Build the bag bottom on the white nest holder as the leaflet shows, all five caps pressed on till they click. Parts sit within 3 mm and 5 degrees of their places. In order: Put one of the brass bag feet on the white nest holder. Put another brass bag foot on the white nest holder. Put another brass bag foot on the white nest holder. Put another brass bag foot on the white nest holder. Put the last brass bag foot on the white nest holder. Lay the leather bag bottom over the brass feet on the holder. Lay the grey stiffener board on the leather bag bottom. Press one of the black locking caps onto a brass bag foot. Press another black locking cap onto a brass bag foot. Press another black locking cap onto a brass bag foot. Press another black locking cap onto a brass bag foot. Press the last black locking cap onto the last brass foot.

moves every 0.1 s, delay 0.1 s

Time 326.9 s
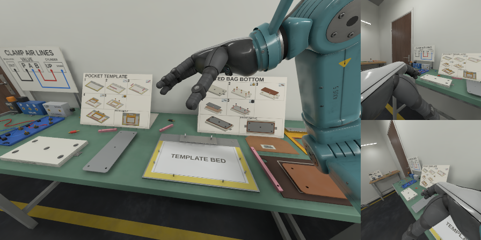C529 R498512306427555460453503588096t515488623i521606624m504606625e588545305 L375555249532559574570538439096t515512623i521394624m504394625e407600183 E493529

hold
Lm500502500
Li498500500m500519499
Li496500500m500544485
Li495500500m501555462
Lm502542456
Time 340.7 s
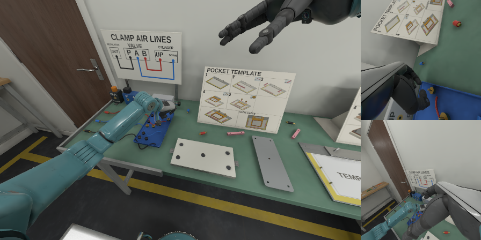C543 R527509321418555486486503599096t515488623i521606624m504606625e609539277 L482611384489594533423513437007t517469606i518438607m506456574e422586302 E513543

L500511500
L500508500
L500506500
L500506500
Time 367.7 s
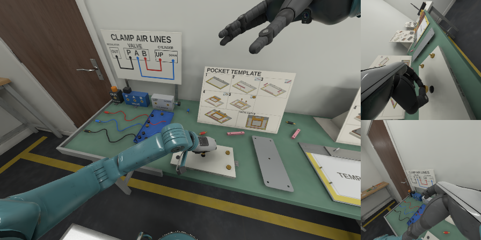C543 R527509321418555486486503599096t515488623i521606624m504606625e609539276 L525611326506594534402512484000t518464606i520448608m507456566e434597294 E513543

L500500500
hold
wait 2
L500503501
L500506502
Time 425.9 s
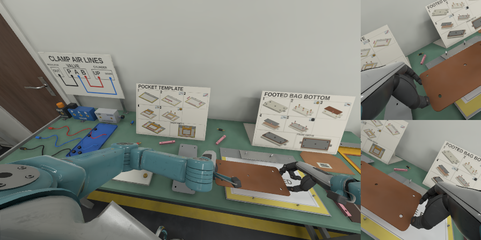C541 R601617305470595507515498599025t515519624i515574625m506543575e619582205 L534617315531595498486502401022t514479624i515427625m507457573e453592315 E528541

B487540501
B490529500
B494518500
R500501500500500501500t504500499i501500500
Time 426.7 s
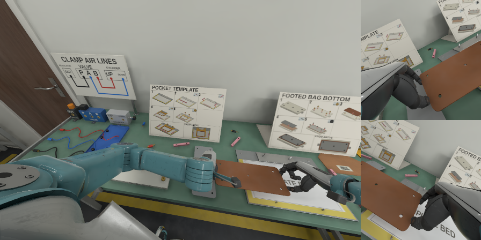C541 R600617305470595507515498599025t515519623i515574625m506543575e615582206 L534617315531595498486502401022t514479624i515427625m507457573e450592316 E528541

hold
hold
hold
R496499502 L501499500
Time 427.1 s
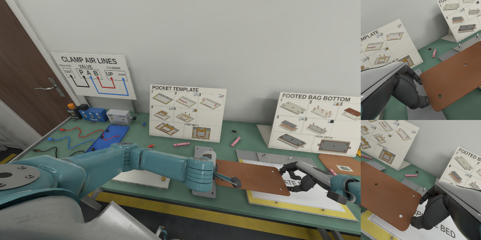C541 R601617305470595507515498599025t515519624i515574625m506543575e615582206 L534617315531595498486502401022t514479624i515427625m507457573e450592316 E528541

R492497507 L497497506
R487496514 L492495513
R480496522 L485495521
R475497529 L479496528
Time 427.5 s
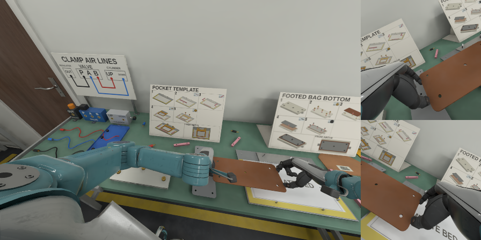C541 R598616309470595506515498599025t515519624i515574625m506543575e615583209 L531616319531595498486502401022t514479624i515427625m507457573e447592317 E528541

R470497533 L474498532e464485509
R467498535i500501500 L471498534e460482507
R464499535 L469498534e459481504
R463499534t503501500 L468498533e459480501
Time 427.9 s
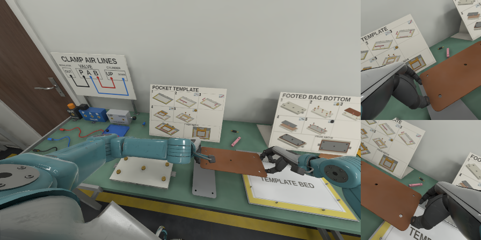C541 R586615322470595506515498599025t516519624i515575625m506543575e610587223 L520615332531595498486502401022t514479624i515427625m507457573e432586320 E528541

R462499533 L467499531e460479498
R461498532 L466499530
R459499530 L464499529
R458499529i500499500 L463498527
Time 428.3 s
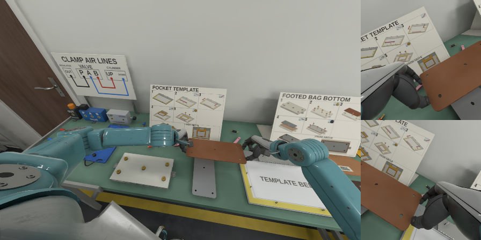C541 R571615335470595506515498599025t515519624i515575625m506543575e601588238 L505615346531595498486502401022t514479624i515427625m507457573e415577319 E528541

R457499526 L461498525
R455499524 L460499523
R454499521 L459499520
R453498518 L458498517
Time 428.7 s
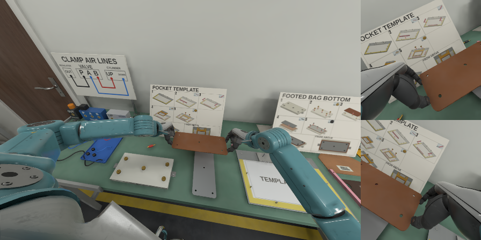C541 R554615346470595506515498599025t515519624i515574625m506543575e590588250 L488615356531595497486502401022t514479624i515427625m507457573e400567315 E528541

R451498514 L456499513
R451499510t503500500 L455499509
R450499505e474498514 L455498504
R450498500e483493514 L455498499
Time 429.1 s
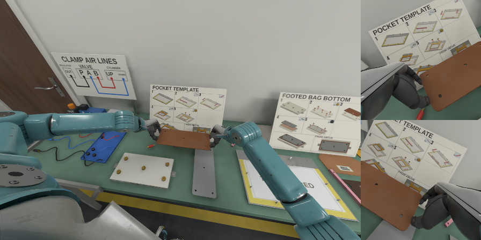C541 R533615351470595506515498599025t515519624i515574625m506543575e576587260 L467615361531595498486502401022t514479624i515427625m507457573e386548305 E528541

R450498494e491488513 L455499493
R452499488e495486512 L456499487
R454499482e498485511 L459500481
R456500477i501500500e499485511 L461501476e491467475
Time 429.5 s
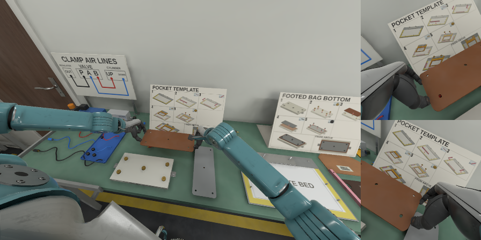C541 R516615348470595507515498599025t515519624i515574625m506543575e573583264 L450614358531595498486502401022t514479624i515427625m507457573e381535299 E528541

R459501472e499485511 L464501471
R462502468500500500500e497490508 L467502467
R466504465e493501502 L471504464
R470506464e490509497 L474506463
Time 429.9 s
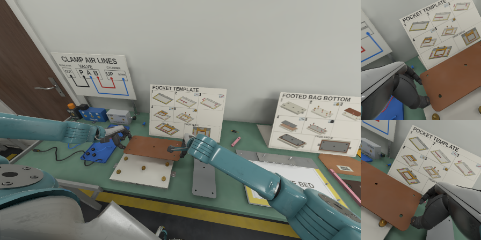C541 R500615336471595507515497599025t515519624i515574625m506543575e573578268 L434615346531595498486503401022t514479624i515427625m507457573e377523287 E528541

R475509466e491512494 L479509465
R480511470 L485512469
R487513479 L492515478
R492514488 L497515486
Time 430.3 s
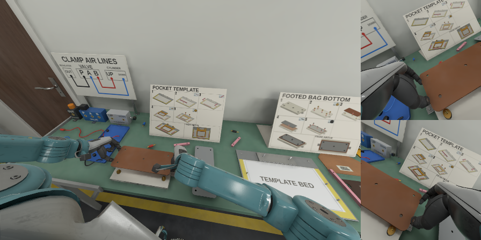C541 R491620322470595507515497599025t515519624i515574625m506543575e569583265 L425620332531595498486503401022t514479624i515427625m507457573e373525271 E528541

R496512495 L500512493
R497508498 L502507497
R498504499 L503504499
R498502500 L503503499
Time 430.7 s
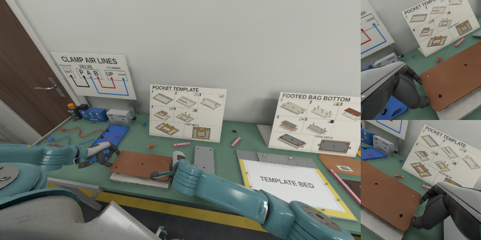C541 R491624320470595507515498599025t515519624i515574625m506543575e569585264 L424624331531595498486502401022t514479624i515427625m507457573e372527270 E528541

R498501500i499500500
hold
R498500500t503501501 L502500500
hold
Ri501500500
R498500500t504501500i501500501 L503501499
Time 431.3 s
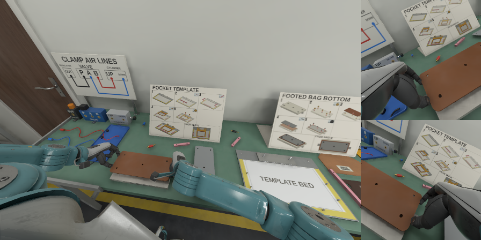C541 R491625320470595507515498599025t515519625i514574625m506543575e569586263 L424624331531595498486502401022t514479624i515427625m507457573e372528270 E528541

R498501500501500500500 L502503499501501499500
R498502499 L502504498
R497502499501500500500 L502504498501501499500
R498503499t504500499i501499499 L502504498501500499500
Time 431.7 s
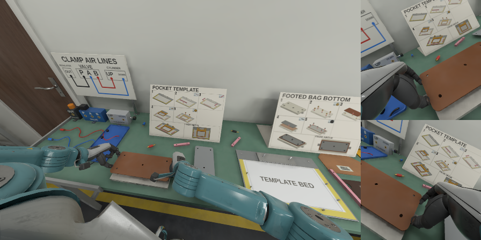C541 R491625320471595507515497599025t515520625i515575626m506543575e569586263 L424626331532595498486503401022t514479624i515427625m507457573e372530269 E528541

R498503500 L502504499
R498504500 L503504499
R498504500t503501500 L503505499
R498505500t503501500 L503504500
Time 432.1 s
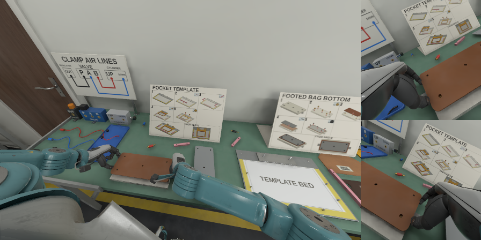C541 R491627320471595508515496599025t515519624i516574625m506543575e569587263 L424627330532595499486504401022t514479624i515427625m507457573e372532268 E528541

R498505500 L502504500
R499503499i499500500 L501503500
R501501499 L499503500
R504500500t503497500i500503500 L497503500i500499500
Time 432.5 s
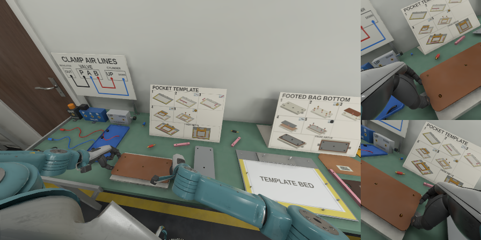C541 R491629320471595508515496599025t516519624i515574625m506543575e568587262 L424629330532595499486504401023t515479624i515427625m507457573e372534268 E528541

R506500500500500499500 L495502500t500502500i500498500m500500501
Rt501496500 L495502501t499504500i500496500
R502500500t498498500 Lt498505500
R501500500t497500500
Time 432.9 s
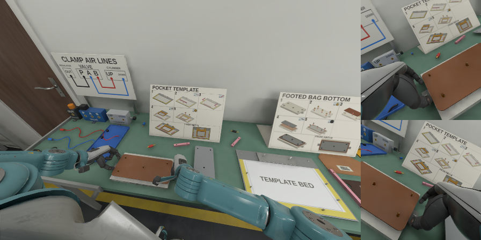C541 R492629320471595508515496599029t518517624i515577625m506543575e570587262 L422629330533595499486504401025t516480624i515425625m507457574e371534268 E528541

hold
hold
R500493500t500503500i500498500e502495504 L502488501500502500500t500497500i500503500
R501485500t500504500i500497500m500500499e503493505 L506477504500504500500t500494500i500504500
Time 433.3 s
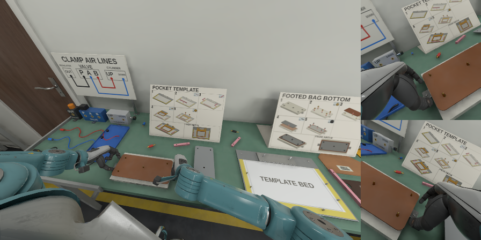C541 R493628320472596508515496599029t515516624i515577625m506543575e570587261 L422629331533595499486504401029t515484624i515423625m507457574e371534267 E528541

R507481500500505500500t500512499i501489499m500500497e504494504 L518473512500507501500t500497500i500502500
R514481501500510501500t500502500i500498500m500500499e505496501 L530474521500510501500t500495499i500505499
R520482502500512501500t500498500i500501500m500500501 L539479526500512500500t500501500i500499500
R524484502500512500500 L542483528500512500500i500499500
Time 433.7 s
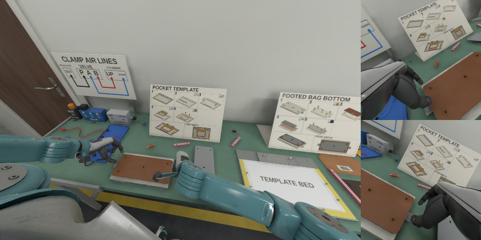C541 R495621320471595510522496598018t516524624i516570625m506543573e572585263 L429619335531595496476504403023t515479624i515427625m507457574e374524276 E528541

R523487502500511500500 L541488527500511500500
R522489502500511500500 L538492525500510500500e516500537
R521491502500510500500 L535494523501509500500e515504532
R518494501500509500500 L532496521501509500500e516504530
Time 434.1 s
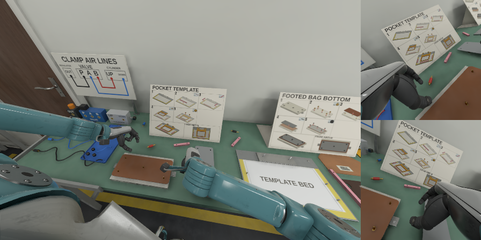C541 R506615321473595515540496592025t515519624i516574625m506544574e576584262 L448613347530595490459503409024t515480624i515426625m507457574e383520298 E528541

R518495501500509500500 L529498520500508500500e519502530
R516497501500509500500 L526500518500508499500
R513498501500509500500 L522501515500508499500
R508499500499507499500 L514501509500506500500
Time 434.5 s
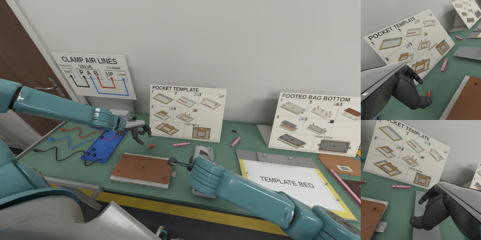C541 R513613322475595519550496587025t515519624i516574625m506544574e578584261 L458613354528595487450503414024t515480624i515426625m507457574e389520307 E528541

hold
R500500500
L500500500501500499500
hold
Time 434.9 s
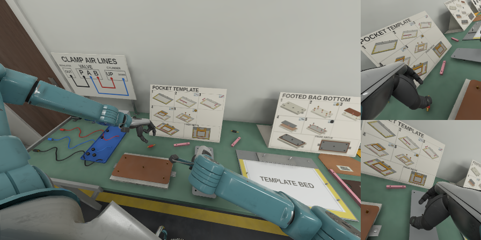C541 R515613322477595519555497583025t515519624i516574625m506544574e577585261 L462613356528595485445503417024t515480624i515426625m507457574e394519312 E528541

hold
B499501498
B496506490
B492515478
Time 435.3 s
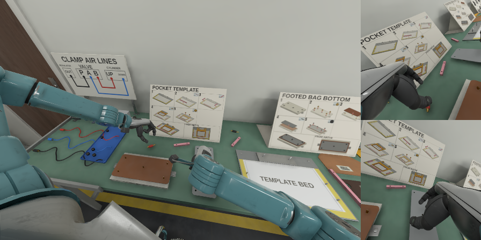C541 R515613322477595519555497583025t515519624i516574625m506544574e577585260 L462613356528595486445504417024t515480624i515426625m507457574e393520312 E528541

B487524465
B483531454
B480537444
B478543437
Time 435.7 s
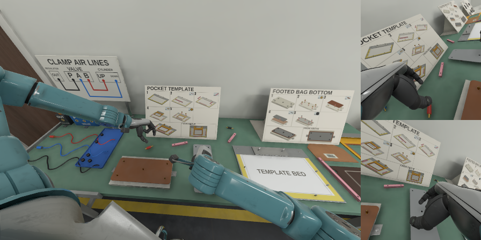C541 R515613322477595519555497583025t515519624i516574625m506544574e576585259 L462613356528595486445504417024t515480624i515426625m507457574e393520314 E528541

B476547431
B475549427
B474551425
B475550426
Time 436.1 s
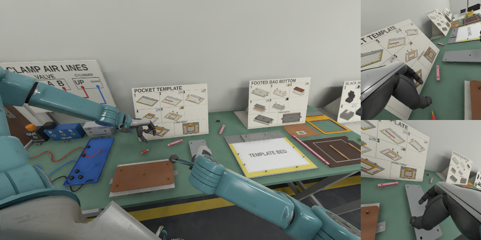C541 R515613322477595519555497583025t515519624i516574625m506544574e578585261 L462613356528595486445504417024t515480624i515426625m507457574e394520312 E528541

B476548429
B477545433
B479541439
B482535448
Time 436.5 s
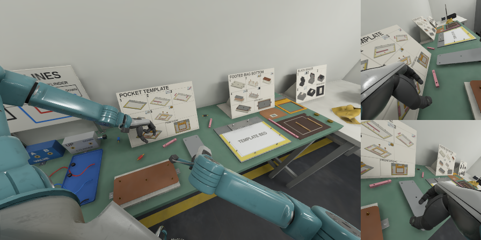C541 R515613322477595519555497583025t515519624i516574625m506544574e578585261 L462613356528595485445503417024t515480624i515426625m507457574e394520312 E528541

B485528458
B488520469
B493512482
B498504493
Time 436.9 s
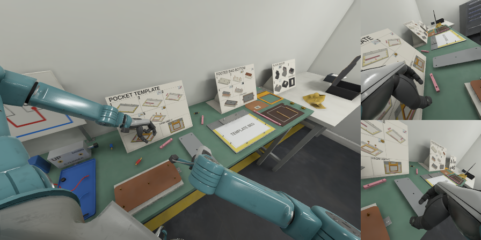C541 R515613322477595519555497583025t515519624i516574625m506544574e578585261 L462613356528595485445503417024t515480624i515426625m507457574e394520312 E528541

hold
hold
hold
hold
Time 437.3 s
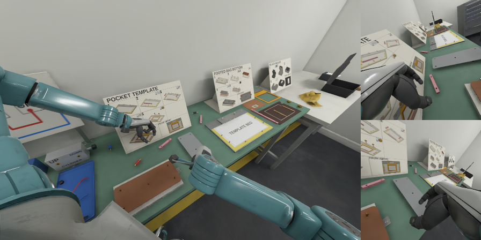C541 R515613322477595519555497583025t515519624i516574625m506544574e577585261 L462613356528595486445504417024t515480624i515426625m507457574e393520312 E528541

hold
hold
E502503
E514518
E531540
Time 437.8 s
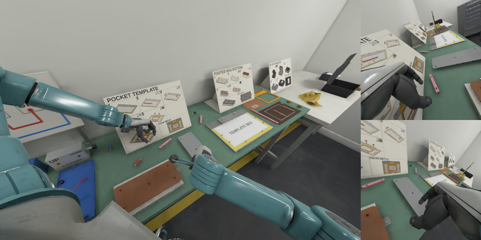C541 R516613322477595519555497583025t515519624i516574625m506544574e578585261 L462613357528595485444504417024t515480624i515426625m507457574e394520312 E528541

E542554
E537548
hold
hold
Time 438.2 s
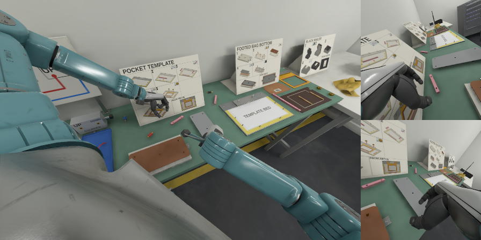C551 R528610321480595522567497575025t515519624i516574625m506544574e581582252 L480610363526595482433504426024t515480624i515426625m507457574e406517329 E536551

hold
hold
hold
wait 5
Le495505498
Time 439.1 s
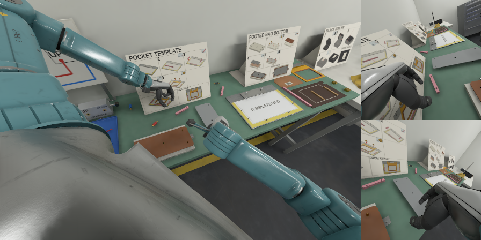C554 R531609321481595523569497572025t515519624i516574625m506544574e581581250 L484610364525595481431504428024t515480624i515426625m507457574e409516333 E538554

hold
Le495505498
Le495507498
Le492510496
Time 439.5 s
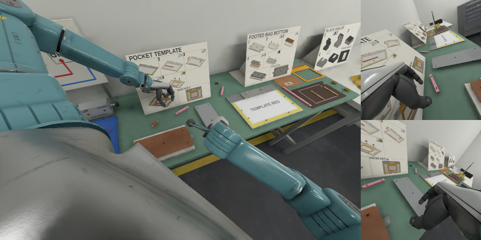C554 R531610321481595523569497572025t515519624i516574625m506544574e581581250 L484610364525595481431504428024t515480624i515426625m507457574e408518332 E538554

Le488514494
Le485519492
Le486523492
Le486524491
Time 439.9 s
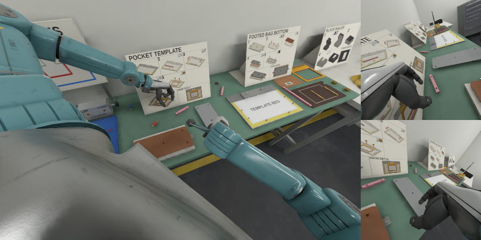C554 R531609321481595523569497572025t515519624i516574625m506544574e581581250 L484610364525595481431504428024t515480624i515426625m507457574e403524330 E538554

L501500501e488523491
R505499499500504500500 L508499506500502500500e489548490
R510498498500508500500 L515498512500505500500
R515500498500510500500 L524500516500508500500e516591493
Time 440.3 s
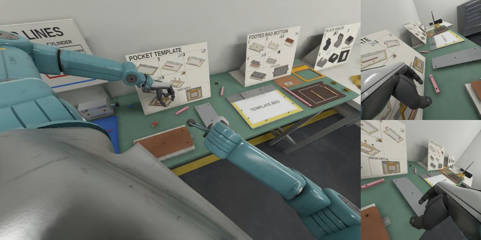C554 R531609321481595524571497571025t515519624i516574625m506544574e581581250 L486610366525595481430504429024t515480624i515426625m507457574e398538326 E538554

R519503497500510500500 L533503518500509501500e536576505
R522506496500510501500 L542506519500509501500
R525509496500511501500 L546509521500510501500
R525511497500512500500 L549510521500511500500
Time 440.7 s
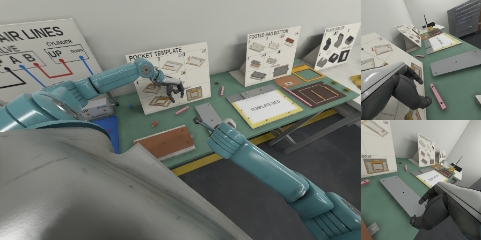C554 R540610319484595526581497558025t515519624i516574625m506544574e583583246 L501611374521595477421503439024t515480624i515426625m507457574e416572330 E538554

R525514496500512500500 L550510519501511500500
R522514496500511500500 L547510515501511500500
R519513497500510500500 L542511510501511500500
R514512498500508500500e502502495 L535512505501511500500
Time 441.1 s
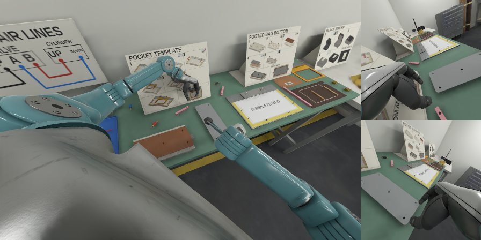C554 R550616318489595529590497544025t515519624i516574625m506544574e584586242 L521616381517595473411502454024t515480624i515426625m507457574e441577336 E538554

R510512498500507500500e501501497 L525513502501510501500
R507509499500506500500 L515510500500507501500
L506505500
hold
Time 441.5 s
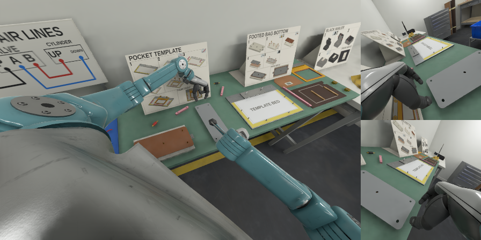C554 R554620317491595530593498535025t515519624i516574625m506544574e585587242 L530620381512595471406501465024t515480624i515426625m507457574e451577338 E538554

hold
hold
R499506501 L500507500501500499500
R498513502 L501513499
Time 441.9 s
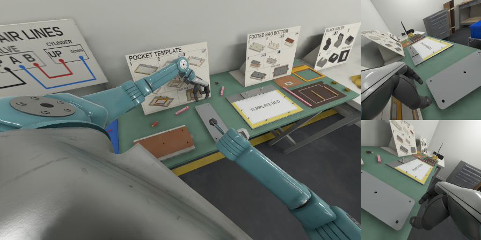C554 R555620317491595530594498535025t515519624i516574625m506544574e585587242 L530620382512595471406501465024t515480624i515426625m507457574e452577338 E538554

R499515501 L501514499
R500512500 L500511500
R500509500 L500510500
R500508500 L500508500
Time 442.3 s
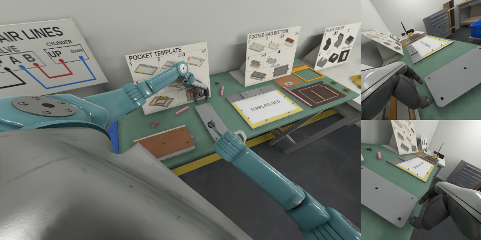C554 R554626318491595530594498535025t515519624i516574625m506544574e583589240 L531626381513595472406503465024t515480624i515426625m507457574e453579336 E538554

R500507500 L500507500
R500506500 L500506499
R499503502 L501503497
R498500505 L502501495
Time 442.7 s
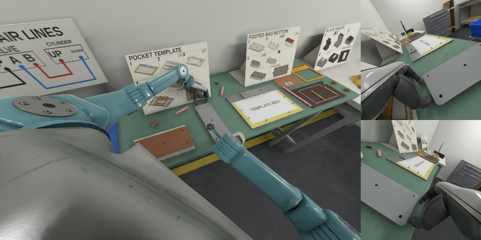C554 R554629318491595530594498535025t515519624i516574625m506544574e583589240 L531629381513595472406503466024t515480624i515426625m507457574e453579336 E538554

R498499506 L502500495
R498500505 L501500496
R499500504 L501500497
R499500503 L502500497
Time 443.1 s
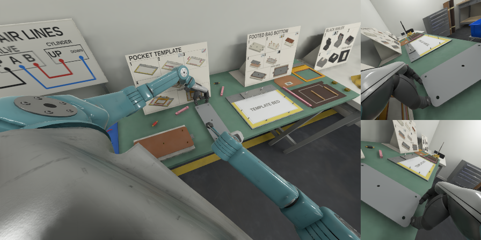C554 R553629320491595529594498535025t515519624i515574625m506544574e581589241 L531629380513595472406503465024t515480624i515426625m507457574e453580335 E538554

Rt501500501 L502500497
hold
Ri500501501 Lt502501500
Rt502500501 Lt503501500
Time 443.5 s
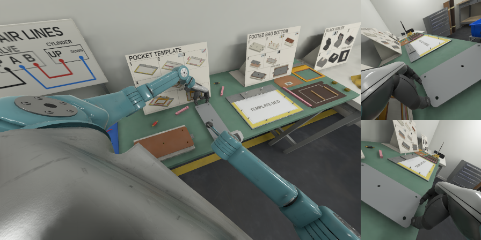C554 R553629320491595529594498535025t514519624i515574625m506544574e581589242 L532629379513595472406503465024t513480624i515426625m507457574e452580335 E538554

R499500502
R499496502t503500500 L500497497499500500500
R500489502500499500500 L499490497499499500500t503501501
R505486504501495501500i501499500 L497487495500495500500t504501501
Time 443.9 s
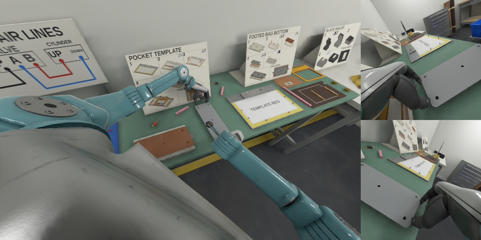C554 R553628320491595529594498535025t513520625i515575626m506544574e581589242 L531628379513595472407502464025t514481624i515426625m507457574e452580335 E538554

R512488506501489501500t504499500e520489496 L494489493500490500500i501500501
R518490508501485500500i501499499e525486493 L491492490499487500500t504500500
R519491509500484500500t505499500e525486492 L492492488499485500500t504500500
R519490510500484500500e523486492 L493492487499485500500t504500500
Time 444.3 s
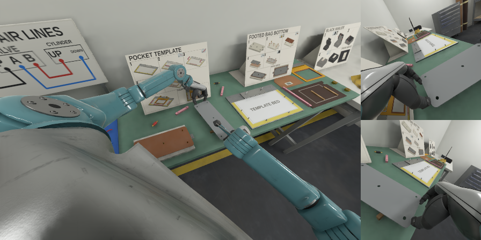C554 R559624322487595527587498549025t514519624i515574625m506544574e588585240 L528623377517595475413502451025t514481625i515426626m507457574e444581334 E538554

R519490511501484501500e521485492 L494492487500485499500i501500500
R519490512501484501500 L495491486500485499500t505500500
R518490512501484500500t505500500 L495491485499485499500
R517489513501484500500 L496491485499485500500
